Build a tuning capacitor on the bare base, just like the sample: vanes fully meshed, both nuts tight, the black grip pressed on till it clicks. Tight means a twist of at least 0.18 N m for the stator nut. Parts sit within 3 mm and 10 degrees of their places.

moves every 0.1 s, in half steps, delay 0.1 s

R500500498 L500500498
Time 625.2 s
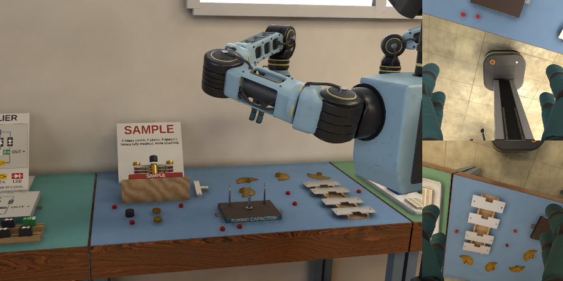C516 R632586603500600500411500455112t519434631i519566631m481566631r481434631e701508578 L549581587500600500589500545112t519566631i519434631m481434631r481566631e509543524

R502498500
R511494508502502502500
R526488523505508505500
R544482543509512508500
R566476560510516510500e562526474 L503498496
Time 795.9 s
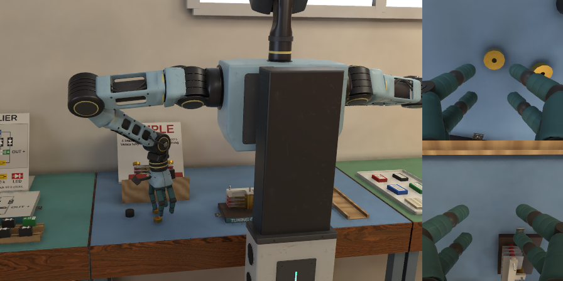C516 R592635659492600498520500402050t518467631i519533631m481533631r481467631e664569625 L465663609508600504456500590036t519526631i519474631m481474631r481526631e421564559

hold
hold
hold
L500506498
L498512498
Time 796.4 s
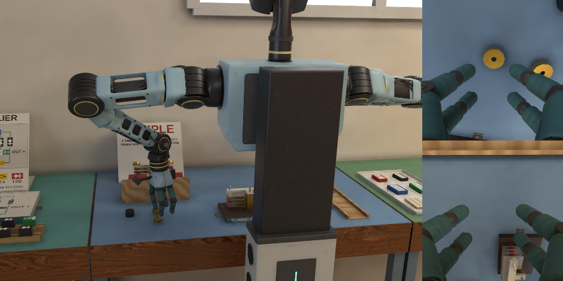C516 R592635659491600498520500402050t518467631i519533631m481533631r481467631e664569625 L465663609508600504456500590036t519526631i519474631m481474631r481526631e421564559

L498520500
L498524500
L500528500
L500528500
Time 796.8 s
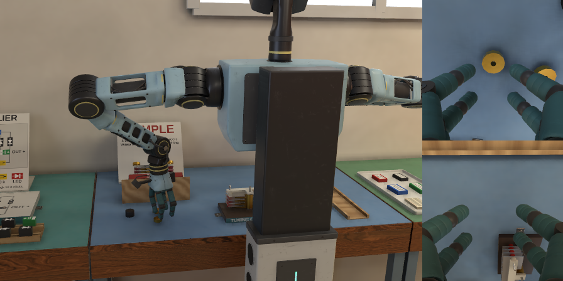C516 R592635659491600498520500402050t518467631i519533631m481533631r481467631e664569625 L465666609508600504456500590036t519526631i519474631m481474631r481526631e421565561

L500524498
L500516498
L500510498
hold
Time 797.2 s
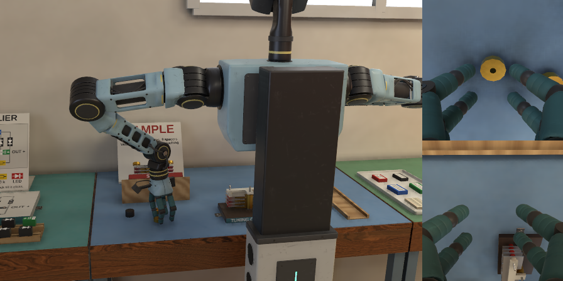C516 R592635659492600498520500402050t518467631i519533631m481533631r481467631e664569625 L465670609508600504456500590036t519526631i519474631m481474631r481526631e421567563

hold
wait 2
Lt500488500i500511501m500511501r500489501
L500498498500502500500
Lt500487499i500511500m500512500r500489500
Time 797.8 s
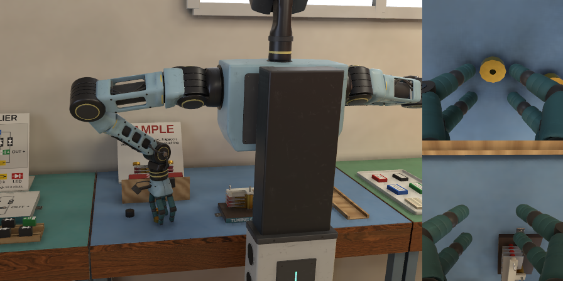C516 R592635659492600498520500402050t518467631i519533631m481533631r481467631e664569625 L465671609508600504456500590033t519524631i519475631m481475631r481525631e421568563

L500500498500500500500t500498499i500502499m500502499r500498499
L500500498t500491496i500515494m500510495r500490495
L500498498t500484492i500527487m500520489r500480489
L502484500t500479489i500534482m500527484r500473485
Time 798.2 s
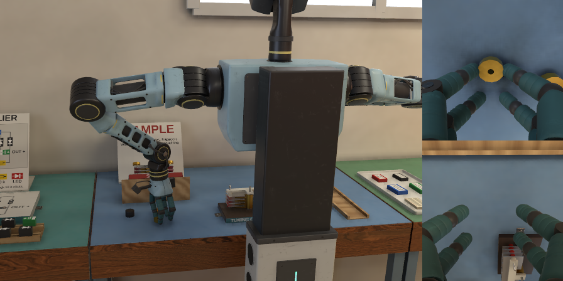C516 R592635659491600498520500402050t518467631i519533631m481533631r481467631e664569625 L465671609508600504456500590022t519517631i519479632m481485630r481515630e421568563

L505468507502498500500t500480490i500533483m500520488r500480489
L517444526502494500500t500479491i500534483m500517491
L536428546500490500500
L565418566500484500500
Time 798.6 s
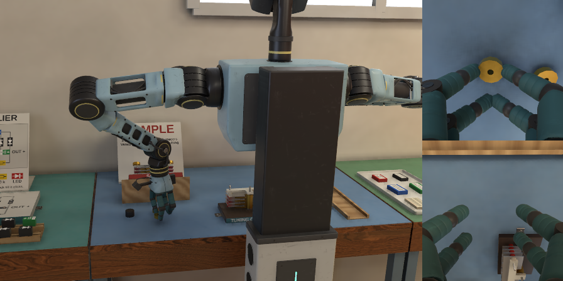C516 R592635659492600498520500402050t518467631i519533631m481533631r481467631e664569625 L466666611508600504455500589019t519516630i519480631m481495626r481505626e421566562

L591416577500480500500e503520590
L615422580500476500500
L628432576500474500500
L637442570500472500500
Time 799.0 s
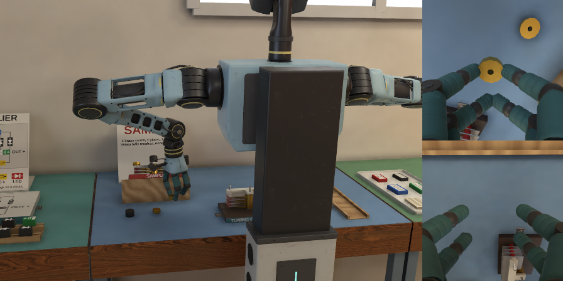C516 R592635659492600498520500402050t518467631i519533631m481533631r481467631e664569625 L478654622508600505446500584019t519516630i519480631m481495627r481505626e421569573

L644450565500472500500
L649458560500472500500e582536661
L654466555500472500500e600532654
L657474549502474498500e615532639
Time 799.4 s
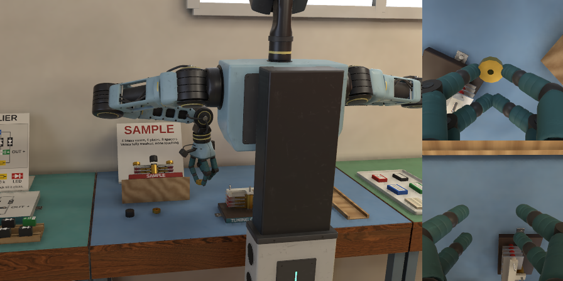C516 R592635659492600498520500402050t518467631i519533631m481533631r481467631e664569625 L500645633506600505434500575019t519516630i519480631m481495627r481505626e429575599

L659480543502474498500e629530623
L662488538502476498500
L661494532500476498500
L653504520500480498500
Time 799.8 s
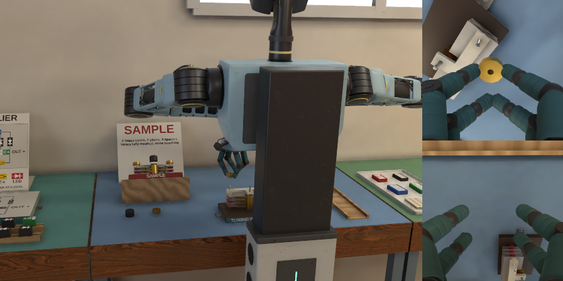C516 R592635659492600498520500402050t518467631i519533631m481533631r481467631e664569625 L525642642504600506424499564019t519516630i519480631m481495627r481505626e449580621

L638510511500482498500
L612514502
L582514496503494496500
L548512495
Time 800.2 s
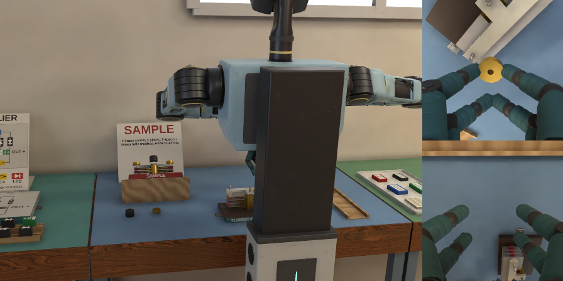C516 R592636659491600498520500402050t518467631i519533631m481533631r481467631e664569625 L549643645504600506417500556019t519516630i519480631m481495627r481505626e471584630

hold
hold
hold
hold
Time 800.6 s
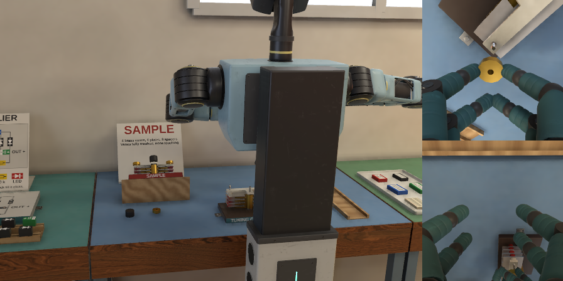C516 R592635659491600498520500402050t518467631i519533631m481533631r481467631e664569625 L555644645505600507417500555019t519516630i519480631m481495627r481505626e477586631

hold
L498498498
hold
L494498497
Lt500480492i500534482m500517490
hold
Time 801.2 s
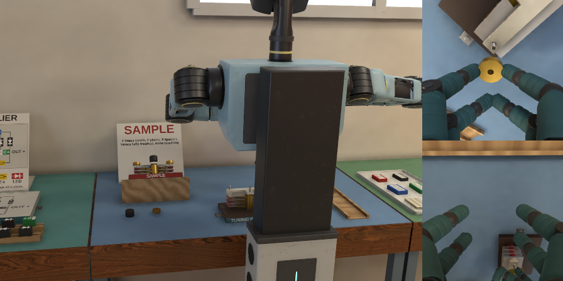C516 R592636659491600498520500402050t518467631i519533631m481533631r481467631e664569625 L555644645505600507417500555019t519516630i519480631m481495627r481505626e476586631

hold
hold
L492500488
L484502478
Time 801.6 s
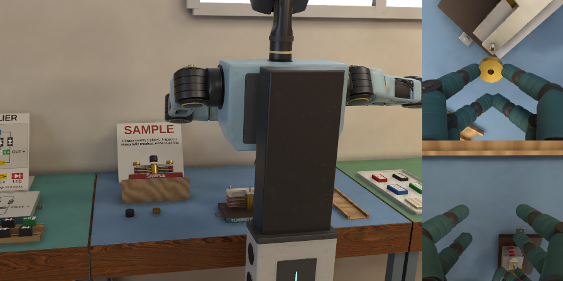C516 R592636659491600498520500402050t518467631i519533631m481533631r481467631e664569625 L555644644505600507417500555020t519516631i519480631m481495627r481505626e476586631

L482504476
L483506480
L490508488
L493510493
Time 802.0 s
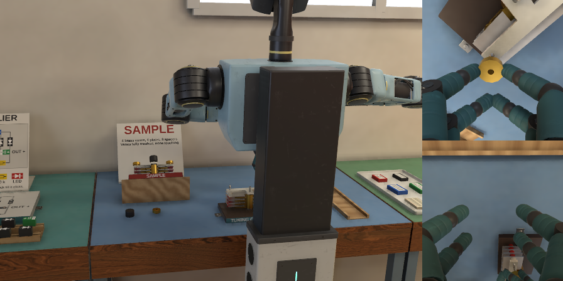C516 R592635659491600498520500402050t518467631i519533631m481533631r481467631e664569625 L552645641505600508417500555020t519516631i519480631m481495627r481506626e474586630

L497512495
L498512498i500535481
L498508498
hold
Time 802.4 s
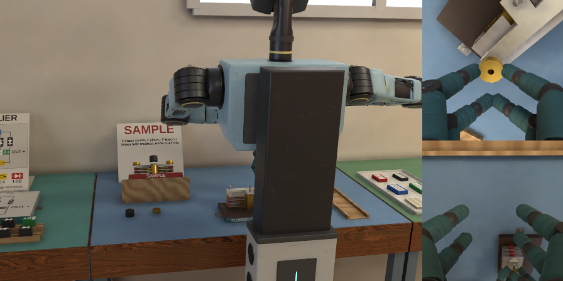C516 R592636659491600498520500402050t518467631i519533631m481533631r481467631e664569625 L552647641505600507417500555019t519516631i519480631m481495627r481506626e473587629

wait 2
L498506498t500481492i500532483m500515491r500485492
L498512498t500483493i500530485m500513493r500487494
L498516498i500529486m500512493r500488494
L500512498500504500500t500484493i500528486m500511494r500489494
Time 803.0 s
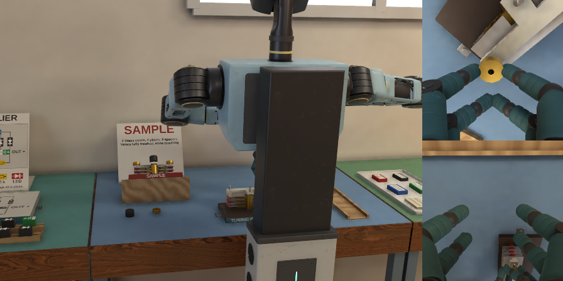C516 R592636659491600498520500402050t518467631i519533631m481533631r481467631e664569625 L552648641505600507417500555020t519516631i519480631m481495627r481506626e473588629

L503508496500524500500t500484494i500528487r500489494
L505504493500550500500t500485494i500527487m500510495r500490495
L509502487500588500500
L509500483500620500500
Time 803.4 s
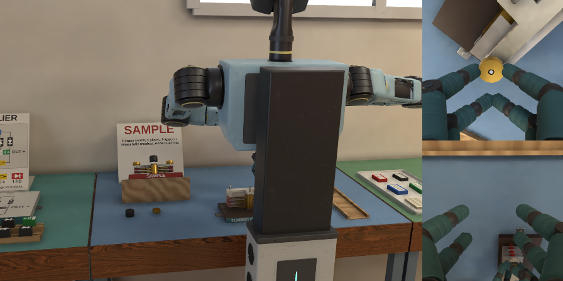C516 R592635659491600498520500402050t518467631i519533631m481533631r481467631e664569625 L552650641506600507423500564020t519516631i519481631m481495627r481506627e474588629

L508500479500642500500e505462517
L505500474500652500500i501526488m500510495
L501500474500654500500
L495500473500654498500
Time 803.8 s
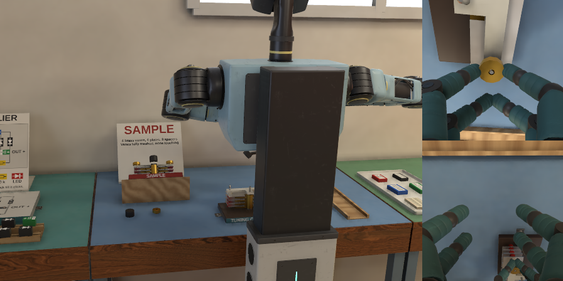C516 R592636659491600498520500402050t518467631i519533631m481533631r481467631e664569625 L554650638508600501483500599020t519517631i519481631m481495627r481506627e474583632

L491500476500654498500
L486500477500654500500i501525488r500491495
L482502480500654500500i501525488
L479500484500654500500
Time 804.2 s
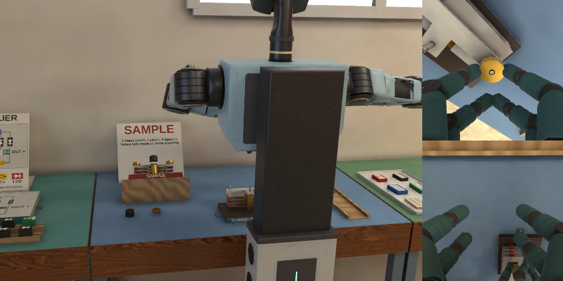C516 R592636659491600498520500402050t518467631i519533631m481533631r481467631e664569625 L554650634507600495564500577020t519517631i519481631m481494627r481506627e475578633

L476500487498654500500i501525489
L475500493498654500500
L474500497500654500500
L475502501500654500500
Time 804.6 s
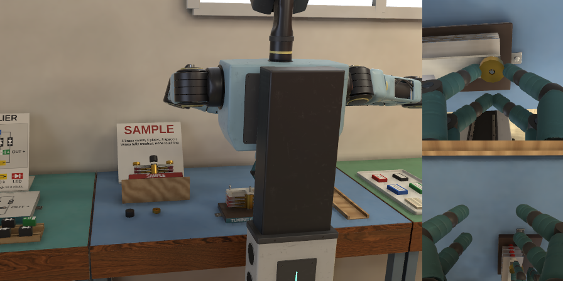C516 R592636659491600498520500402050t518467631i519533631m481533631r481467631e664569625 L550650632500600492600500503020t519517631i519481631m481494627r481506627e477574635

L476500508500654500500
L479500512500654502500
L483500515500654500500
L486502518500654500500
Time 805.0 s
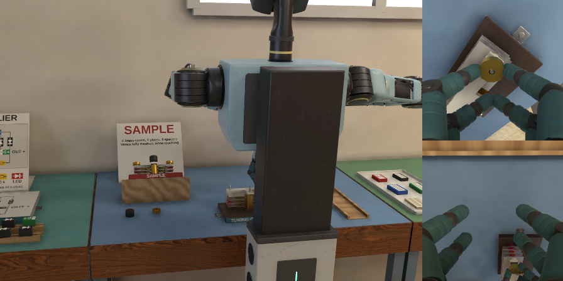C516 R592636659491600498520500402050t518467631i519533631m481533631r481467631e664569625 L546650634494600494568500426020t519517631i519481631m481494627r481506627e478569636

L492502519500656500500
L496500520500656502500
L502500521500654502500
L506500520500654502500
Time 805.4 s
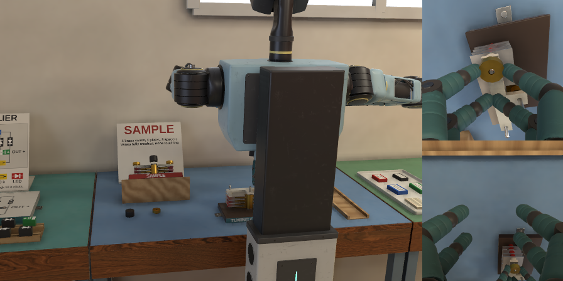C516 R592636659491600498520500402050t518467631i519533631m481533631r481467631e664569625 L545650637492600501488500401020t519517631i519481631m481494627r481506627e479565636

L511502516500654500500t499485495i501526489
L514502513500652500500i501526489
L515500509500632500500i501526489
L511500506502604500500i501526488
